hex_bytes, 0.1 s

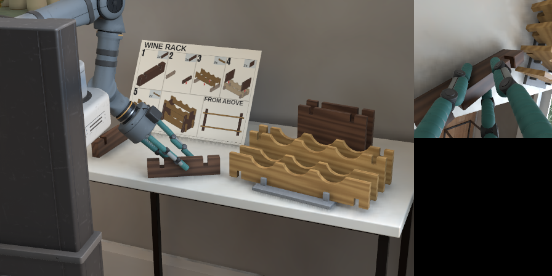R -76 751 1753, 69 72 6, 57 -60 55, 36. Base. Camera 786, -1 36 93, 100 1 0

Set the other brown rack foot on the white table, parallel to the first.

7F98067FA800800800FF7800800800
